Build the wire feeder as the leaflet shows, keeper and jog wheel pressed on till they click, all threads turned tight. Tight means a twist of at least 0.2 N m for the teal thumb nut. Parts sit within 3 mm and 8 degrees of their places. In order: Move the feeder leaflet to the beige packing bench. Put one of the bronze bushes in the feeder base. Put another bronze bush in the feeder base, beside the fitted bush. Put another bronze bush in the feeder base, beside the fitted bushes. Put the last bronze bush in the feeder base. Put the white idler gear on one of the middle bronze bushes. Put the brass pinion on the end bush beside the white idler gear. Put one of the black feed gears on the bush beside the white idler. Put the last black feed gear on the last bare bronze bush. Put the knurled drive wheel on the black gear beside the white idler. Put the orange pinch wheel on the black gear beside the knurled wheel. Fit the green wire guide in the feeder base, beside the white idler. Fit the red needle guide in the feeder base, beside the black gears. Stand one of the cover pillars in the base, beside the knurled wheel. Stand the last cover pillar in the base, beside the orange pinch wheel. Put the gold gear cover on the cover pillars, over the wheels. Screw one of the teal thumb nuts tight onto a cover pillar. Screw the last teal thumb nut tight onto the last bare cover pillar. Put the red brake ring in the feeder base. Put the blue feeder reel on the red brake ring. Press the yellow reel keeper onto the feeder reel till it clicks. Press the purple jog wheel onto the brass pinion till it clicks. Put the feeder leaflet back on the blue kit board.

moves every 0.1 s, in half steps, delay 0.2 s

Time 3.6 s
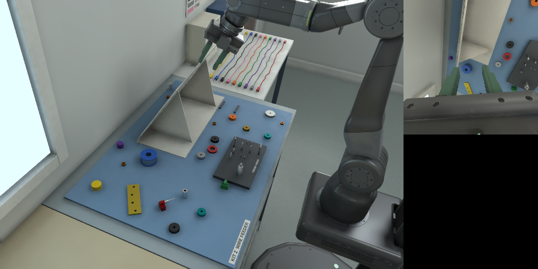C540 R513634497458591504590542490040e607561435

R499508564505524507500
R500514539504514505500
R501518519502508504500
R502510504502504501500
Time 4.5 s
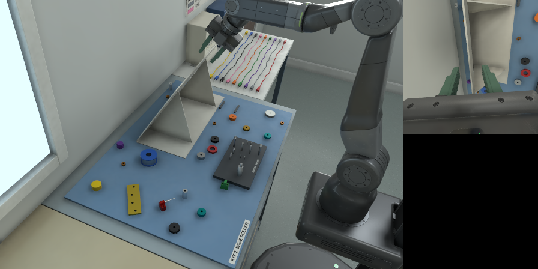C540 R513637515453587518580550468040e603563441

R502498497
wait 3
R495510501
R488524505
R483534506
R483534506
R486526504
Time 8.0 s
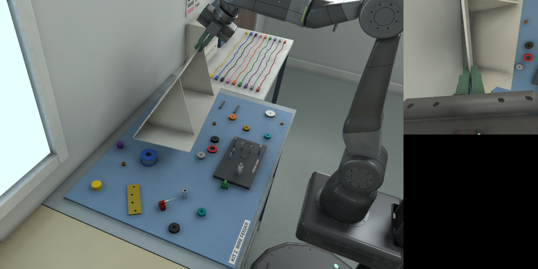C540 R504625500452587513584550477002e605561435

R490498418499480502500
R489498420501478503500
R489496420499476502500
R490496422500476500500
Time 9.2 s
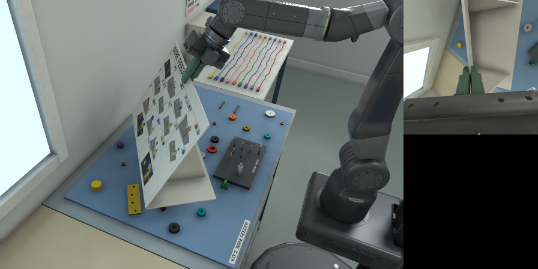C540 R496625449452587487584550522002e612560426

R491498425499476502500
R491498425497476501500
R491498425499474502500
R491496425499474502500
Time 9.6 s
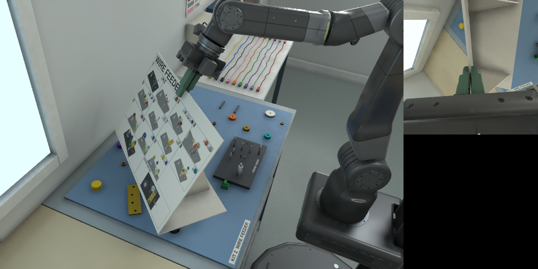C540 R494625432455587478578550538002e610560425

R492496426499476502500
R492496426499476502500
R492498426499476502500
R491496425499476502500
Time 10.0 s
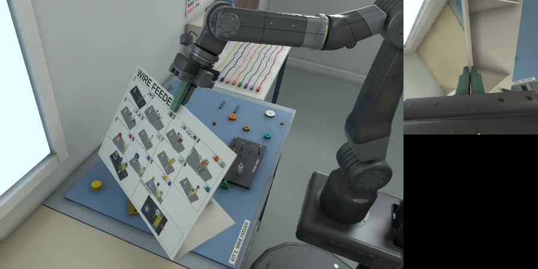C540 R492625416461587470569550553002e607561423

R492496423499476502500
R492498423499476502500
R493498424499476502500
R493498424497478501500
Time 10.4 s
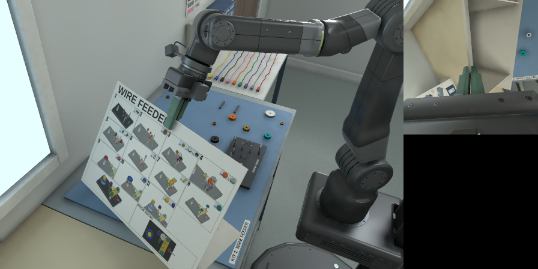C540 R489625399467587463558549565002e602562420

R492496423497480501500
R490496422499480502500
R491496421499480502500
R491496421499482502500
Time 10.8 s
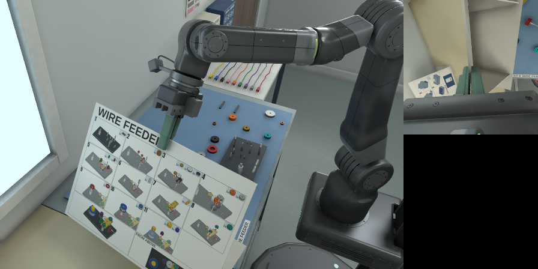C540 R487625382473587458547550573002e596564416

R493500422499484502500
R493514429497488501500
R495534441497490501500
R497554466
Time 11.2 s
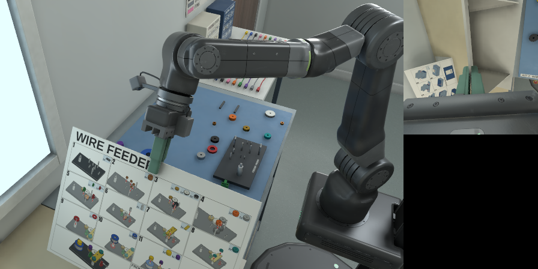C540 R485625365479587455536549579002e589567410

R500566488
R504562500
R503550502
R503534502
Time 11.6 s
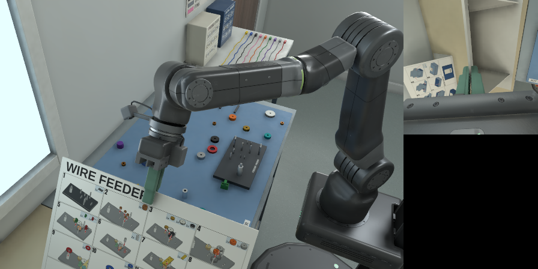C540 R483636356481586454532550580002e584569406

R503520502
R503508502
hold
hold
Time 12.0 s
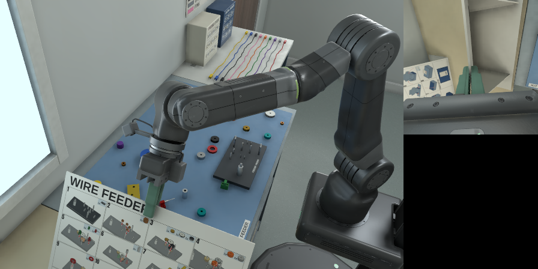C540 R484645356481587454532550580002e583570405

hold
hold
R503496502
R504494505
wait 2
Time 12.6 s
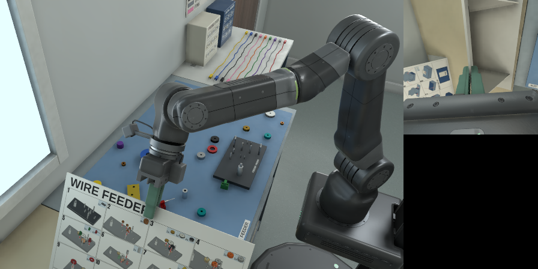C540 R484646356481587454532550581002e582570405

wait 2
R502498501
R502500501
R503504502
R503506502
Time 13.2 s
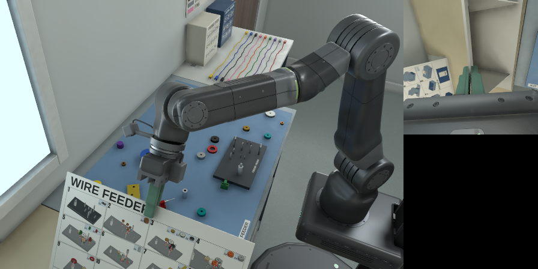C540 R484646356481587454532550581002e583570405

R503506502
R502506501498498499500
R502506501
R502506501
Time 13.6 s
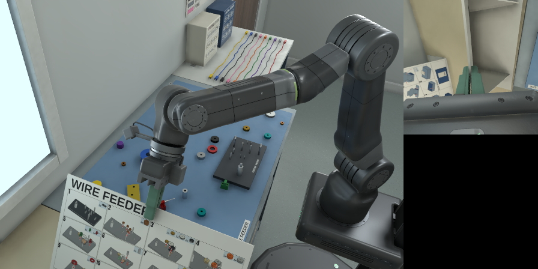C540 R484648357481587454532550581002e582570405

R504502500
hold
R503496502
hold
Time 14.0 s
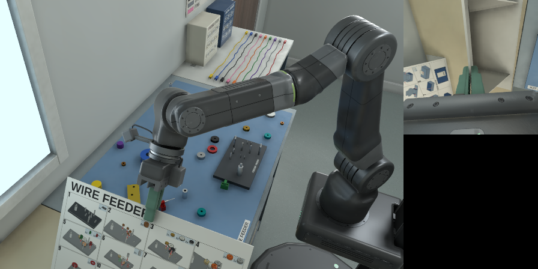C540 R484649356482587453532550581002e581571405

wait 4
R502496501499500502538
R502498501500502500500
hold
hold
hold
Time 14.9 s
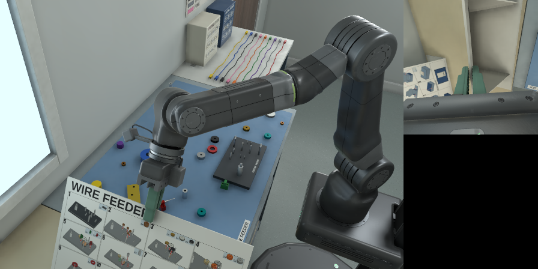C540 R483649356482587454532550581017e581571405

hold
hold
R505494503
R506488506
R506478513
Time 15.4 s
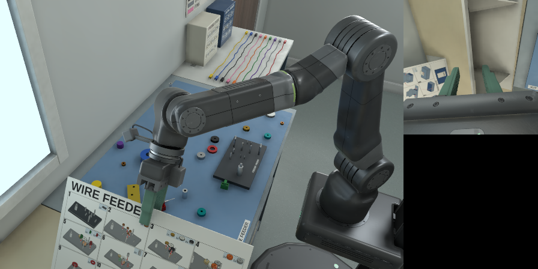C540 R484649357482587454532550580040e582570405

R509468519
R510462522
R511460520
R508472514
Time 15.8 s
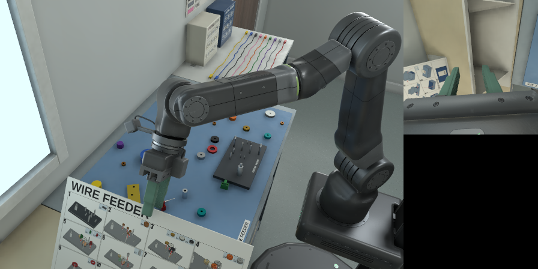C540 R485644359482587454532550580040e584569406

R505486507
hold
hold
R502498504
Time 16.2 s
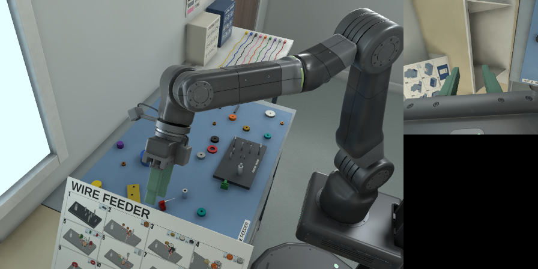C540 R486639362482587454532550580040e586568408

R509500517
R516504537503502499500
R526508566509504496500
R534514592515506495500
R542518610518508492500
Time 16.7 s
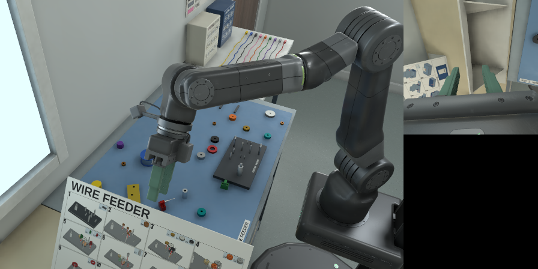C540 R488640367482587455533548581040e589567411

R547522622523510488500
R547524625526512487500
R547524625529514487500
R547526625529514487500
